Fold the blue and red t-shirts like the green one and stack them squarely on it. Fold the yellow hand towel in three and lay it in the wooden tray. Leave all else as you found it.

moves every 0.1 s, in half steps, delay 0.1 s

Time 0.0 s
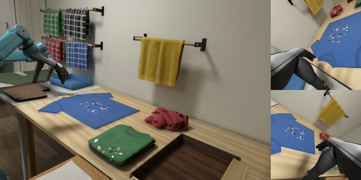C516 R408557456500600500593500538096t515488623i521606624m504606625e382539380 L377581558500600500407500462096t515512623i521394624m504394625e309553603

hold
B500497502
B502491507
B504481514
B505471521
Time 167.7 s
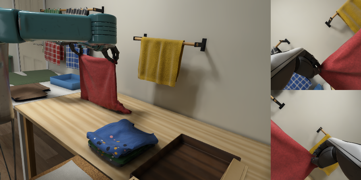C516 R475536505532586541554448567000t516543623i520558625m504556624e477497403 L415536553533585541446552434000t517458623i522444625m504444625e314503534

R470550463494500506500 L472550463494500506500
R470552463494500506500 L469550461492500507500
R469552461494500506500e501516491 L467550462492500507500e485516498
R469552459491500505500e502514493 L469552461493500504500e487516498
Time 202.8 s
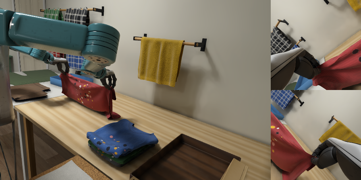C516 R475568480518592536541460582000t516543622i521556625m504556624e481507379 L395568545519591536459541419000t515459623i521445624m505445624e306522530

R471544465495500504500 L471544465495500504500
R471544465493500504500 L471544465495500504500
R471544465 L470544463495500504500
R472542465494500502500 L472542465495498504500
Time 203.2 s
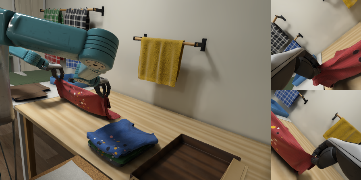C516 R469577473516593532542464583000t516543622i521556625m504556624e480511377 L388577537516593532458536417000t515459623i521445624m505445624e303526528

R472544465495500504500 L472542465495500504500
R472542465495500504500 L472542465494500502500e489516493
R473540466494498502500e496514495 L471542467494500502500e491514492
R474538468494498502500e497514497 L474540468495500504500
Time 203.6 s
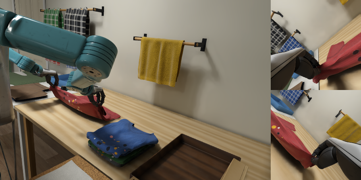C516 R463587465514595529543468584000t516543622i521556625m504556624e479516374 L382586529514595529457532415000t515459623i521445624m505445624e301530526

R474536470494500502500e497516497 L476536470495500504500
R477534472e494520495 L477532472
R479530473497500503500e494516495 L477530473496500501500
R479528473e496512495 L480528475
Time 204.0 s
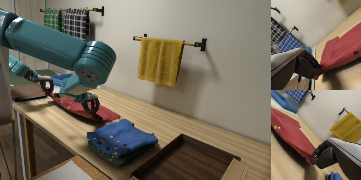C516 R457594458513596525543471586000t516543622i521556625m504556624e478519373 L377594523513596525457528414000t515459623i521445624m505445624e299534524

R480526475498500501500e494516495 L480526477
R482526476496500501500 L482524476498500501500
R483524478 L482524476497500503500
R483522480 L483522480
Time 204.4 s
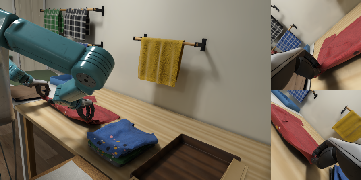C516 R453600453512596523543474586000t516543622i521556625m504556624e477523372 L373600517512596524457527414000t515459623i521445624m505445624e297537522

R483520480498500501500 L483522480498500501500
R486518481 L483520480
R486518481498500501500 L484518482498500501500
R487516483 L487514483
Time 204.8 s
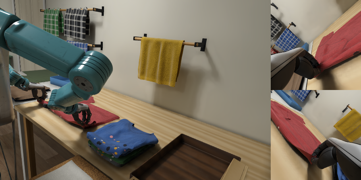C516 R449605449511597522543475587000t516543622i521556625m504556624e476526371 L369605513511597522456525414000t515459623i521445624m505445624e296539520

R487514485 L489514485
R493508490 L493508492
hold
hold
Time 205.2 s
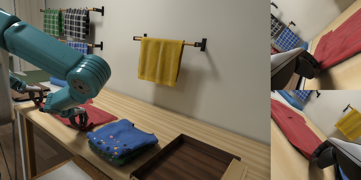C516 R447607446511597522543475587000t516543622i521556625m504556624e475528370 L367607510511597522456525414000t515459623i521445624m505445624e295541519

hold
R501500502498500501500 L500500500498500501500
R500498500497500503500t501510497i499491497 L499500498496500501500t502489496i500508497m500503499
R500498500493500504500t500501500i499497499m500501501 L499498498493500504500t501497499i500502499m500499500
R499498498491500505500t499492501i500503500m500504501 L498498499491500505500t500506501i500496501m499495501
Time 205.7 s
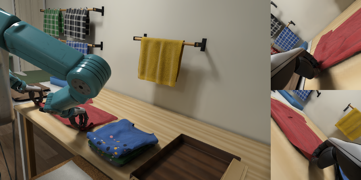C516 R447607446510597521544477587000t516543622i521556625m504556624e475527370 L367607510511597521456523413000t515459623i521445624m505445624e295541519

R497498497491500505500t499490502i500504501e505488511 L498498499491500505500t500508502i500495501e502488508
R497498497493500504500t499487502i500508501m500507501 L497498497493500504500t500512502i500491501m500492501
R495500497493500504500t500493501i500504500m500503500 L497498497493500504500t500506501i500496500m500497500
R494498495491500505500t500494501i500505500m500505501 L497498497491500505500t500506500i500494500m500495500
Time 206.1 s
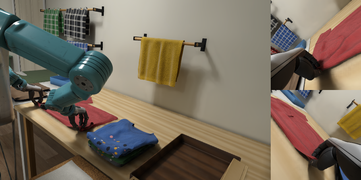C516 R447607445507599515544483588012t515534624i521561626m504560625e477525372 L366607509507599515455516412011t515466624i521440625m504440625e295539520

R494498495491500505500t500499500i500501500m500501500 L496498495491500505500t500501500i500499500m500499500
R496498495490500503500t500496500i500504500m500505500 L496498495490500503500t500504500i500495500m500495500
R496498493490500503500t500499500i500501500m500502500 L494498494490500503500t500502500i500498500m500498500
R493498492491500505500t500496500i500504500m500504500 L493498492491500505500t500504500i500496500m500496500
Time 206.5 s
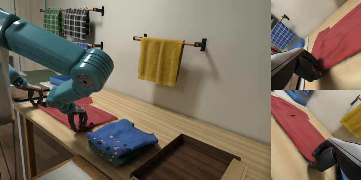C516 R445607443504600508545491589021t515529625i521565625m504564625e477524373 L365607508504600508455509411020t515471625i521436625m504436625e294537521

R491498490491500505500t500498500i500502500m500502500 L491498490491500505500t500502500i500498500m500498500
R490500488491500505500t500497500i500503500m500503500 L490500488491500505500t500503500i500497500m500497500
R490500486491500505500 L490500488491500505500
R493498490491500505500t500498500i500502500m500502500 L492498488493500504500t500503500i500498500m500498500
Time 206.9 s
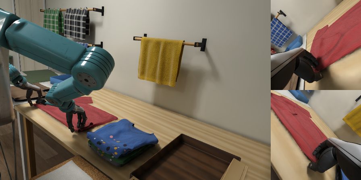C516 R444607441501600502545498589028t515526625i521568625m504568625e478522373 L363607506501600502455502411027t515474625i521432625m504432625e293536521

R494496494493500504500i500502500 L493496492493500504500i500498500m500498500
R497488497t501497500i500503500m500502500 L497488497t500503500i500498500m500497500
R499478498496500501500i500502500 L500478500496500501500i500498500
R502468501t500497500i500503500m500503500 L501468504t500503500i500497500m500498500
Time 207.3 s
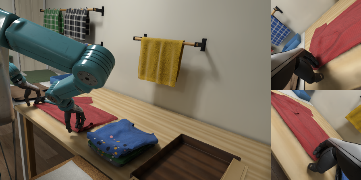C516 R442605439498600497545504589032t515524625i521571625m504570625e478521373 L362605504498600497455496411033t515477624i521429625m504429625e292535521

R504464505498500501500t500498500i500501500e506476500 L504464505498500501500m500498500e501480510
R504468507t500498500i500502500m500502500 L506468505e507482510
R507472510t500498500m500502500 L511472509t500502500i500499500m500498500
R511474515500502500500 L521474514500502500500m500499500
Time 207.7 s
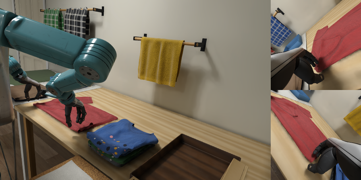C516 R443598440498600496545505589037t515521625i521573625m504573625e479517373 L362598504498600495455495411038t515479624i521426625m504427625e292531523

R517474520500504500500i500501500 L531474520500504500500i500499500
R521476527502504499500t500499500 L542474529502504499500
R527476534502506499500t500499500i500501500 L550476533502506499500i500499500m500499500
R531476541502506499500 L558478539502508499500
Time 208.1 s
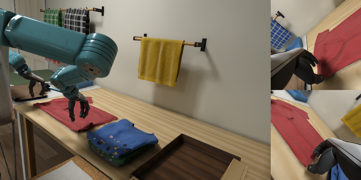C516 R446593444498600496547505588040t515520625i521574625m504575625e480514373 L369593509498600496453495412040t515481624i521426625m504426625e295529525

R535478546502508499500e504482526 L565478543502508499500e542484514
R538480549503508497500e504482532 L573480547503508497500e548484513
R541482552503508497500t500499500m500501500 L578482551503508497500t501501500e551486510
R545484557503510497500 L586484555503510497500e555488508
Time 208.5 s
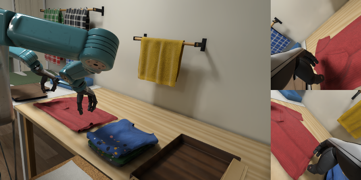C516 R453588454499600498552503586041t515519625i521575625m504575625e481510378 L382588518498600497448497415041t515481624i521425625m504425625e304526528

R543486558503510497500 L583484554505510496500
R528492537504506499500 L555490536
hold
R500498500
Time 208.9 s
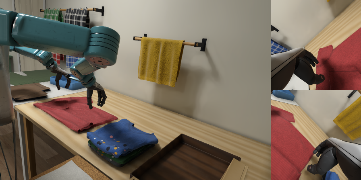C516 R462586465500600500557500582042t515518625i521575625m504576625e481508385 L398585528500600500443500418041t515482624i521425625m504425625e314524529

hold
hold
hold
R519508521500502500500m500499500 L532508522500502500500
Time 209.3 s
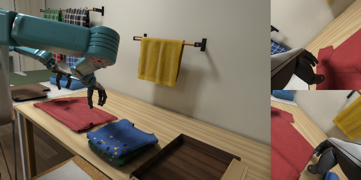C516 R462585465500600500557500582042t515518625i521575625m504576625e481509385 L398585528500600500443500418042t515482624i521425625m504425625e314524529

R539514545500506500500t500501500i500499500 L563514543500506500500
R545520553500506500500 L577518552500506500500
R542520548500504500500e494504542 L570520550500506500500e560500490
R536520543500504500500 L562522544e557500489
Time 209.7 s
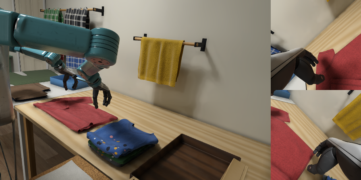C516 R468588472500600500559500581041t515519625i521574625m504575625e480510390 L409588535500600500441500419042t515482624i521425625m504425625e323526528

R533522540500504500500m500499500 L558522539501504498500
R531528532499504498500 L552526534501504498500
R528526529 L545526530500504500500
R522526525502502499500 L537526526
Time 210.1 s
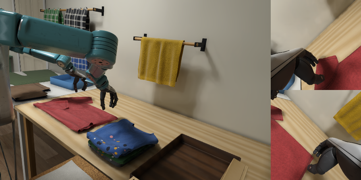C516 R475593480500600499562501579040t515519625i521574625m504574625e479512398 L421593544500600500438500421042t515482624i521425625m504425625e334527525

R516528518 L532526522
R512532513 L524532518
R510534512 L519536515
R509534508 L514536512
